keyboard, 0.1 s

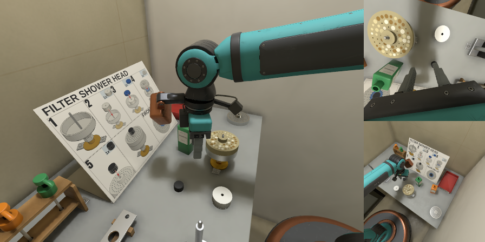R 36 329 364, 0 100 -1, 3 -1 -100, 44. Camera 458, -1 56 83, 100 1 0

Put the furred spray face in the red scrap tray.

> d10 r5 w7 e8
